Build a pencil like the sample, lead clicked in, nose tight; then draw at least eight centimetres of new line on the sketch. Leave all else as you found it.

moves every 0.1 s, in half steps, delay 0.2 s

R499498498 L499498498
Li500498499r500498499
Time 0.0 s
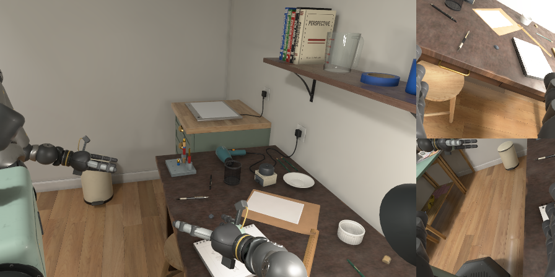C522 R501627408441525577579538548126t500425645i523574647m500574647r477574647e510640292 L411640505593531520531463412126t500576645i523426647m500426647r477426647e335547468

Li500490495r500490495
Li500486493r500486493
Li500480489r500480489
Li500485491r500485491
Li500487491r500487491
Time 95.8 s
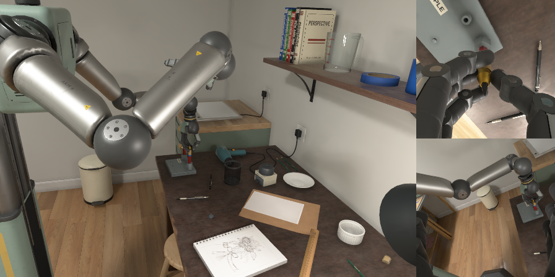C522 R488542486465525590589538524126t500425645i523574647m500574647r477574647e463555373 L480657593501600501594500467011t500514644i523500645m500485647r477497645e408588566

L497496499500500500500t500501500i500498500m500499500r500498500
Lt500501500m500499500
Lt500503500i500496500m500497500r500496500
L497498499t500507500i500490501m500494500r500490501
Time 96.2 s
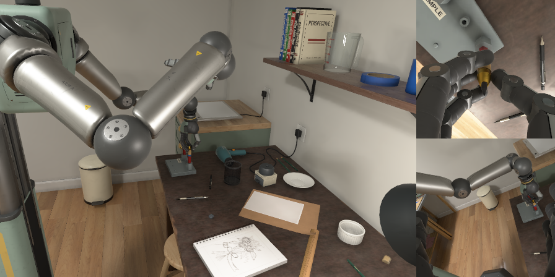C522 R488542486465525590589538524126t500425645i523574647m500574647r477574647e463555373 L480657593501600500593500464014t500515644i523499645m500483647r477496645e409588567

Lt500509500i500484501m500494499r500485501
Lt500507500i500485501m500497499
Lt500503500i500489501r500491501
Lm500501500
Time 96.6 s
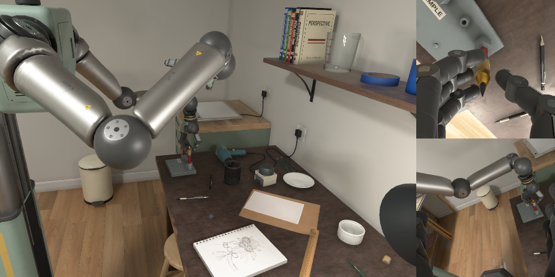C522 R488542487465525590589538524126t500425645i523574647m500574647r477574647e463555373 L480657593501600500593500464026t500521644i523488645m500478647r477485646e409588568

hold
hold
L498498501500452500500e499510479
L498498501500404500500
L495498498497390499500
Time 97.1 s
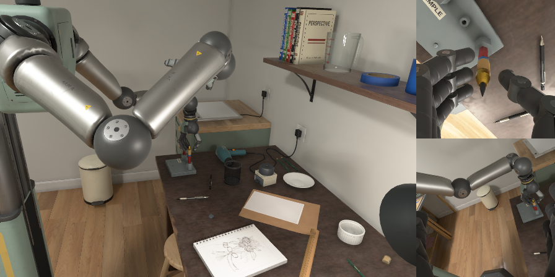C522 R488542486465525590589538524126t500425645i523574647m500574647r477574647e463555373 L480657593501600500593500464027t500523644i523480646m500479647r477479646e409588567

L496496500499388498500
L496496500500388500500
L496498502500390500500
L496500502500388500500
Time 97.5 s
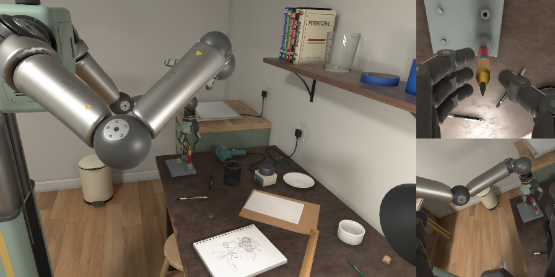C522 R488542486465525590589538524126t500425645i523574647m500574647r477574647e463555373 L480657593501600500591499541027t500523644i523480646m500479647r477479647e407593559

L497498499500388500500
L496498497499386498500
L496498500499388498500
L496498500500390500500
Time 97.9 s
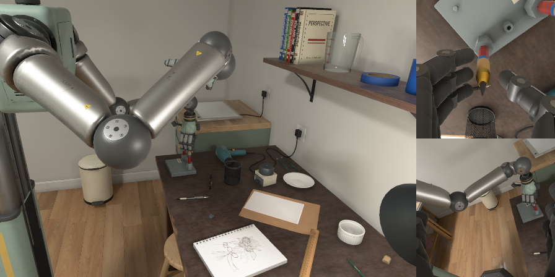C522 R488542486465525590589538524126t500425645i523574647m500574647r477574647e463555373 L480657593500600500529500596027t500523644i523480646m500479647r477479647e404596553

L497498499500388500500
L497498499500386500500
L496498500500390500500
L497498499499388498500
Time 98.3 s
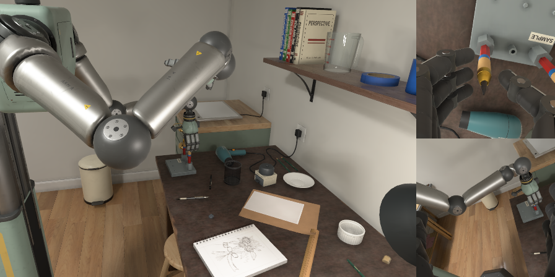C522 R488542486465525590589538524126t500425645i523574647m500574647r477574647e463555373 L480657593500600500446500584027t500523644i523480646m500479647r477479647e401598550

L497498499499388498500
L497498499497388499500
L497500499498388501500
L499500498500388500500
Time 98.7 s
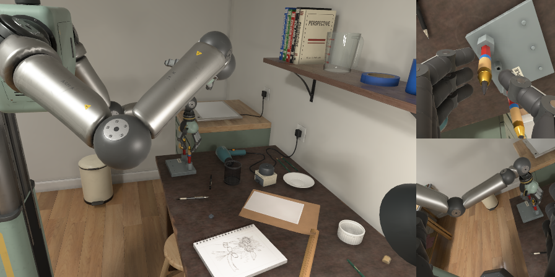C522 R488542486465525590589538524126t500425645i523574647m500574647r477574647e463555373 L480657593501600500401501514027t500523644i523480646m500479647r477479647e400599549

L499498498500390500500
L499498498500390500500
L499498498500388500500e529486504
L499498498499386498500
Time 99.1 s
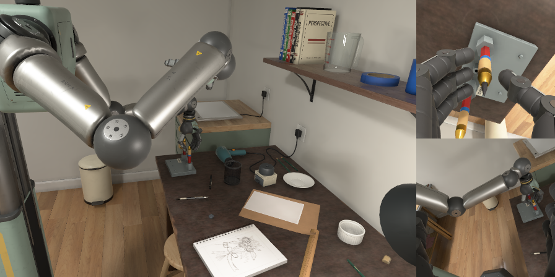C522 R488542486465525590589538524126t500425645i523574647m500574647r477574647e463555373 L480657593501600500424500435027t500523644i523480646m500479647r477479647e401598549

L500498500499390498500
L498498501498388501500
L498498501498388501500
L498498501498388501500
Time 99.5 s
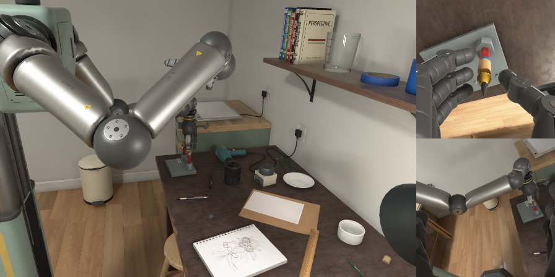C522 R488542486465525590589538524126t500425645i523574647m500574647r477574647e463555373 L480657593501600500500500400027t500523644i523480646m500479647r477479647e406596549

L498498501498386501500e533480495
L498498501500388500500e517490499
L498498501500388500500e508496498
L498498501498386501500e506496499
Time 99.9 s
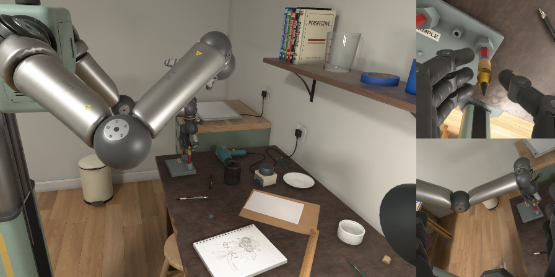C522 R488542486465525590589538524126t500425645i523574647m500574647r477574647e463555373 L480657593501600500576499434027t500523644i523480646m500479647r477479647e413592549

L496498502498388501500e506494499
L496498502500386500500e508494498
L498496501499388498500e505498497
L496498500499386498500e508496498
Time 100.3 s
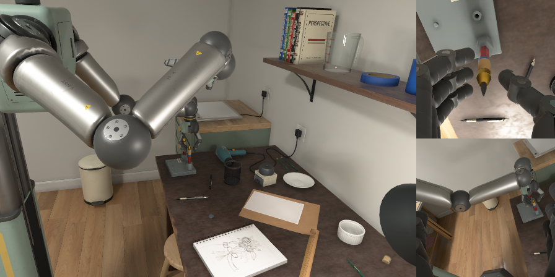C522 R488542486465525590589538524126t500425645i523574647m500574647r477574647e463555373 L480657593500600500599500514027t500523644i523480646m500479647r477479647e413592549

L494498501500396500500i500501500m500502500r500502500e513492498
L498498501500434500500t500496500i500504500m500505500r500505500
L498498501
Li500504500m500505500r500505500
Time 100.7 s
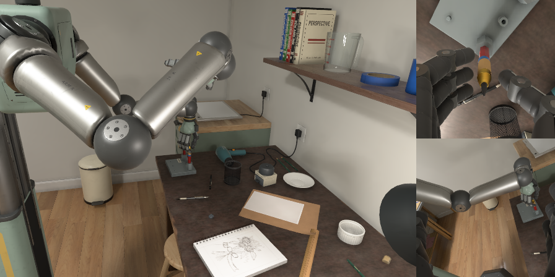C522 R488542486465525590589538524126t500425645i523574647m500574647r477574647e463555373 L480657593501600500556499583027t500523644i523480646m500479647r477479647e414591549

Lt500496500i500504500m500505500r500505500
L496496500500500500500t500496500i500504500m500505500r500505500
Li500504500m500505500r500505500
L498498501t500496501i500504501m500506500r500505500
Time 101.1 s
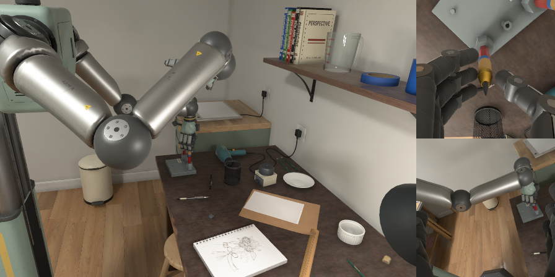C522 R488542486465525590589538524126t500425645i523574647m500574647r477574647e463555373 L480657593501600500547499588017t500520644i523484646m500485647r477485647e415591549

Lt500501500i500504500m500500499r500505500
Li500505500m500500499r500505500
Li500506500r500505500
Lt500501500
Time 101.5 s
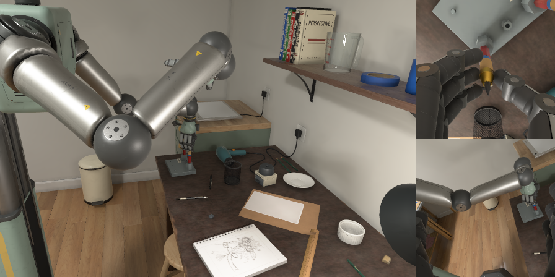C522 R488542486465525590589538524126t500425645i523574647m500574647r477574647e463555373 L480657593500600500547499588013t500517645i523489647m500487648r477491647e415591549

Lt500497499i500501499m500502499r500501499
Lt500490497i500503498m500506498r500504498
Lt500483493i500506496m500509496r500507496
Lt500483492i500507496m500511496r500508496
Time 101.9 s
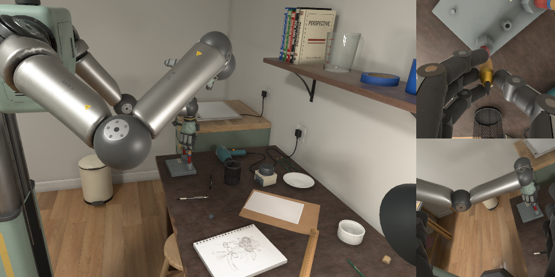C522 R488542486465525590589538524126t500425645i523574647m500574647r477574647e463555373 L480657593500600500547499588014t500518645i523494647m500486647r477495647e415591549

Lt500485493i500506497m500513495
Lt500488495i500503499m500516494
Lt500490496m500517494
Lr500501500
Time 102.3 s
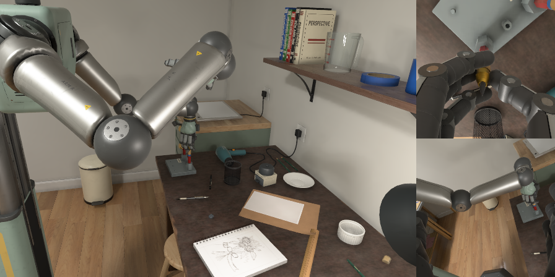C522 R488542486465525590589538524126t500425645i523574647m500574647r477574647e463555373 L480657593500600500547500588010t500511642i523500642m500484647r477503643e415591549

Lt500489495i500501500
hold
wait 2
L498498501500506500500m500518493r500501500
L498498501500540500500
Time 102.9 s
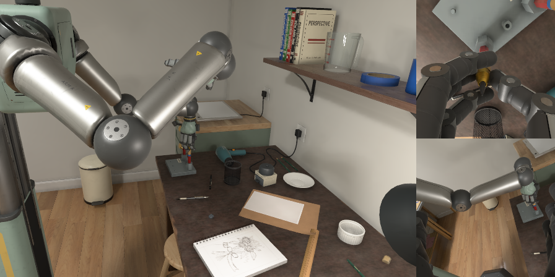C522 R488542486465525590589538524126t500425645i523574647m500574647r477574647e463555373 L480657593500600500547500588010t500511643i523502642m500484647r477504642e415591549

L498498501500576500500
L497498499502590499500
L497498499502594499500
L497498499500596500500
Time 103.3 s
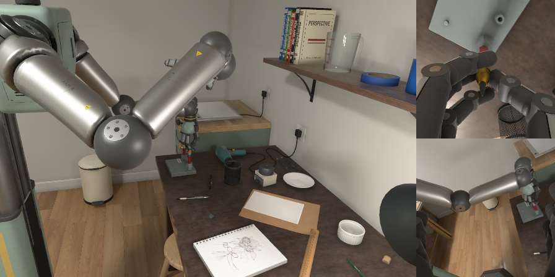C522 R488542486465525590589538524126t500425645i523574647m500574647r477574647e463555373 L480657593500600500577500564010t500511643i523502642m500484647r477505642e413592550

L499498498499594498500
L499498498501594497500
L498498496502588499500
L496498497500570500500
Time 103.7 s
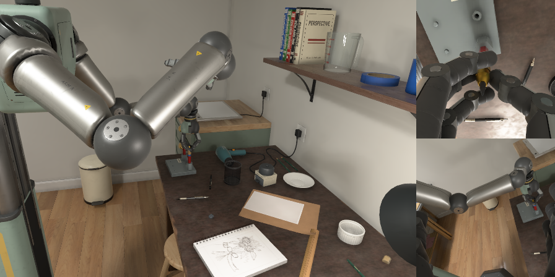C522 R488542486465525590589538524126t500425645i523574647m500574647r477574647e463555373 L481657593500600500600500497010t500511643i523502642m500484647r477505642e407595550

L497498499499548498500
L497498499499538498500
L497498499502536499500
L497498499502536499500
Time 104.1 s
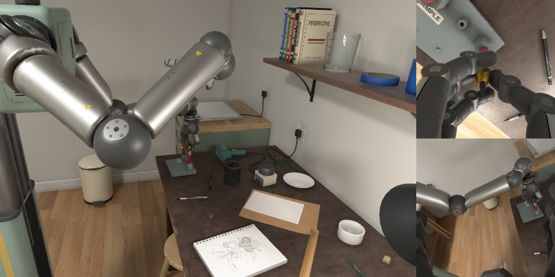C522 R488542486465525590589538524126t500425645i523574647m500574647r477574647e463555373 L480657593500600500587500451009t500511643i523502642m500484647r477505642e404597550

L497498499500536500500
L497498499499536498500t500489496m500519493
L498498501499536498500
L497498499500536500500
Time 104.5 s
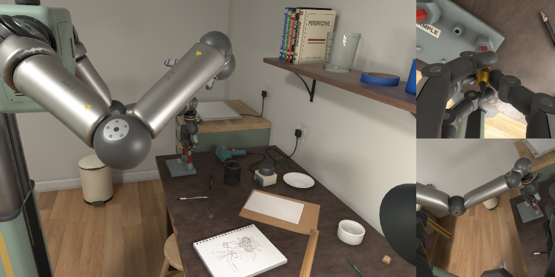C522 R488542486465525590589538524126t500425645i523574647m500574647r477574647e463555373 L480657592500600500570500428009t500511643i523502642m500484647r477505642e402598550

L497498499500536500500
L498498501500536500500
L498498501500536500500t500488495i500501500m500520492r500501500
L497498499500538500500
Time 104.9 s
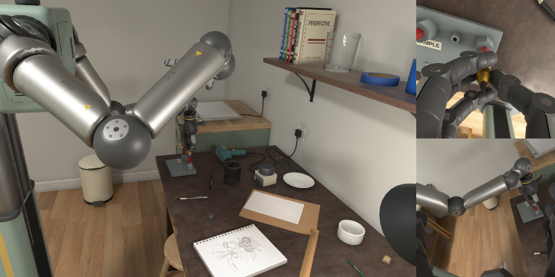C522 R488542486465525590589538524126t500425645i523574647m500574647r477574647e463555373 L480657592500600500548500412009t500512644i523502642m500485647r477505642e401598549

L497498499499538498500
L497498499499536498500
L497498499500536500500
L497498499500536500500
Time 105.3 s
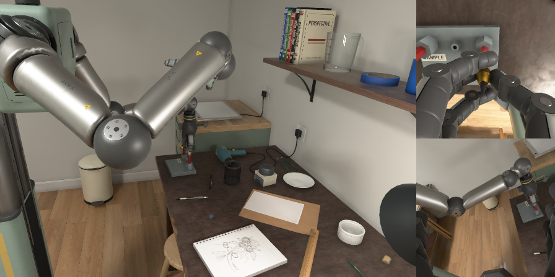C522 R488542486465525590589538524126t500425645i523574647m500574647r477574647e463555373 L480657592500600500521500402009t500512644i523503642m500485647r477506642e401599549

L498500501500534500500
L500500500500526500500
L497498499500518500500
L498498501500496500500
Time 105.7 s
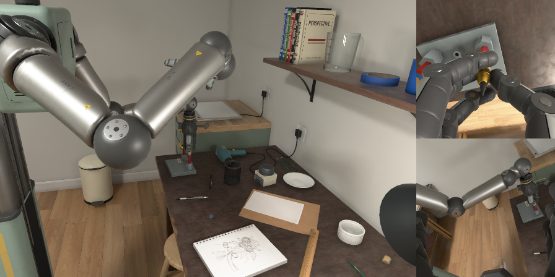C522 R488542486465525590589538524126t500425645i523574647m500574647r477574647e463555373 L480657592500600500495500400009t500512644i523503642m500485647r477506642e400599549

hold
hold
hold
hold
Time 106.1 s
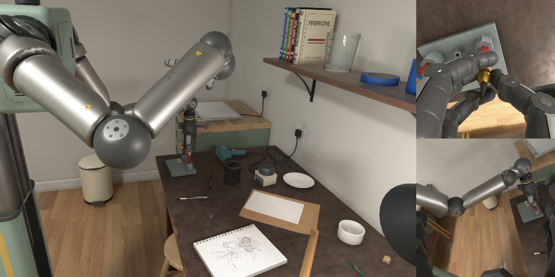C522 R488542486465525590589538524126t500425645i523574647m500574647r477574647e463555373 L480657592500600500495500400009t500512644i523503642m500485647r477506642e400599549

L497500499500514500500
L497500499500526500500
L497498499500528500500
L497498499500530500500
L498500501500530500500
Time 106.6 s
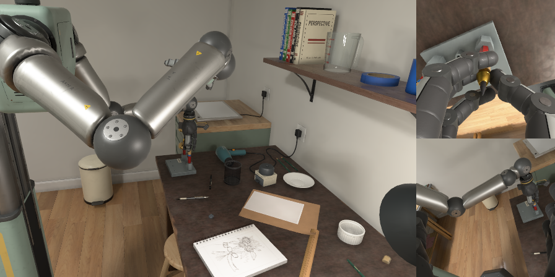C522 R488542486465525590589538524126t500425645i523574647m500574647r477574647e463555373 L480657592500600501483501401009t500512644i523503642m500485647r477506642e400599549

L497500499499528498500
L497498499497530499500
L497498499498530501500i500501500m500521491r500501500
L497500499500530500500
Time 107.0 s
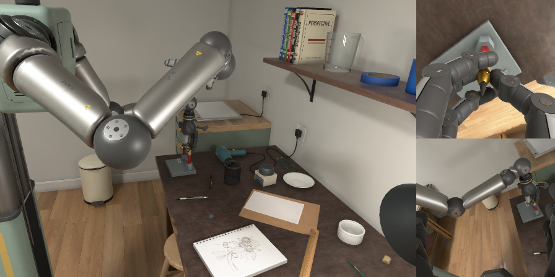C522 R488542486465525590589538524126t500425645i523574647m500574647r477574647e463555373 L479657592500600501462501408009t500512644i523503642m500485647r477506642e399599549

L497500499500528500500
L497498499500516500500
L497498499500492500500
hold
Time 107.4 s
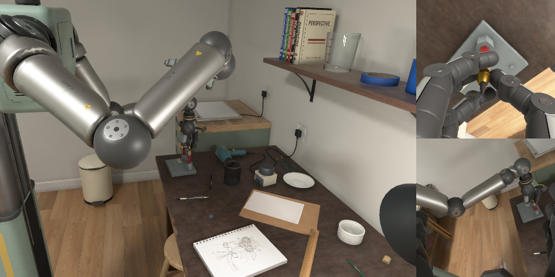C522 R488542486465525590589538524126t500425645i523574647m500574647r477574647e463555373 L479657592500600500443500418009t500512644i523504642m500485647r477507642e400599549

hold
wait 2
Lt500480490i500505498m500526488r500504498
Lt500471483i500509495m500530485r500509495
Li500509495m500531484r500509495
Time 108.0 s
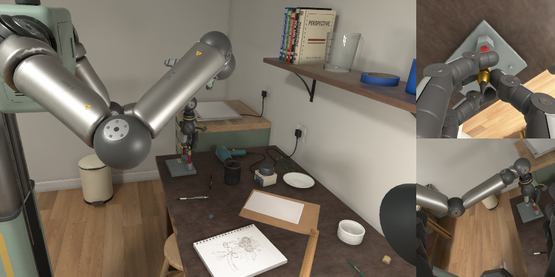C522 R488542486465525590589538524126t500425645i523574647m500574647r477574647e463555373 L479657592500600500448500415009t500512644i523504642m500485647r477507642e400599549

Lm500532483e511492510
Lt500473483m500534482
Le515490513
Li500501500m500535482
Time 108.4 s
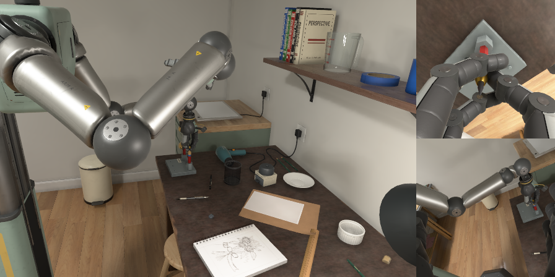C522 R488542486465525590589538524126t500425645i523574647m500574647r477574647e463555373 L479657592500600501448501415008t500509644i523513637m500483648r477515637e400599549

Le518488516
Le521484521
Lt500476486m500528487e519484522
Lt500489495m500515495
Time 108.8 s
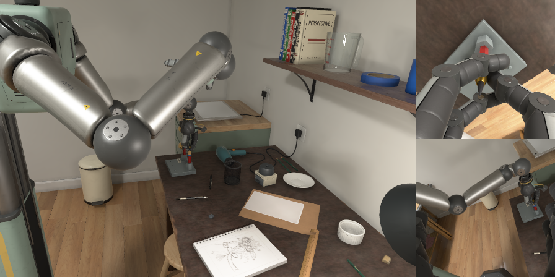C522 R488542486465525590589538524126t500425645i523574647m500574647r477574647e463555373 L479657592500600501448501415008t500509643i523514637m500483648r477516637e402598551

L500498504t500501500m500501500
Li500499500m500499500r500499500
Li500498500
Lt500499499r500498500
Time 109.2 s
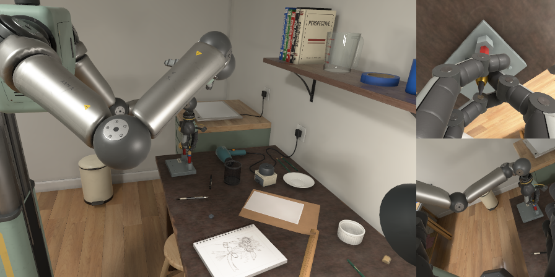C522 R488542486465525590589538524126t500425645i523574647m500574647r477574647e463555373 L479657592500600501448501415011t500511644i523514637m500483648r477516637e404596553

Lt500500499i500497501m500498500r500497501
L498500501500498496500t500505500i500491503m500495500r500490503
L496500502498494487500t500510500i500479506m500493499r500480506
L494504501496490478500t500515500i500472507m500492499r500472507
